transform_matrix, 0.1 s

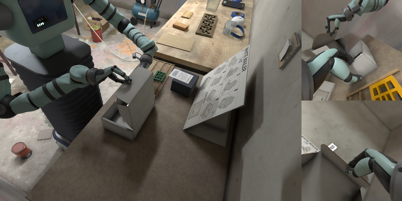R 523 -62 227, 91 20 -37, 36 8 93, 2, tips 13 33 104, 17 47 107, 3 47 107. L 477 86 70, 13 -45 -88, -24 85 -47, 46, tips 13 -10 105, 17 -69 106, 3 -68 105. Base. Camera 810 -451 665, -28 60 -75, 87 49 6
right matrix: -0.216 0.362 0.907 0.523 0.976 0.080 0.200 -0.062 0.000 0.929 -0.370 0.227; gripper: 0.002; thumb: 0.013 0.033 0.104; index: 0.017 0.047 0.107; middle: 0.003 0.047 0.107
left matrix: -0.962 -0.243 0.128 0.477 -0.275 0.851 -0.448 0.086 0.000 -0.466 -0.885 0.070; gripper: 0.046; thumb: 0.013 -0.010 0.105; index: 0.017 -0.069 0.106; middle: 0.003 -0.068 0.105
base: 0.000 0.000 0.000

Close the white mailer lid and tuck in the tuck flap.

right matrix: -0.215 0.390 0.895 0.507 0.977 0.085 0.198 -0.064 0.001 0.917 -0.399 0.233; gripper: 0.007; thumb: 0.013 0.030 0.103; index: 0.017 0.051 0.106; middle: 0.003 0.051 0.107
left matrix: -0.962 -0.245 0.119 0.477 -0.272 0.866 -0.419 0.086 -0.001 -0.435 -0.900 0.059; gripper: 0.030; thumb: 0.013 -0.011 0.105; index: 0.017 -0.048 0.102
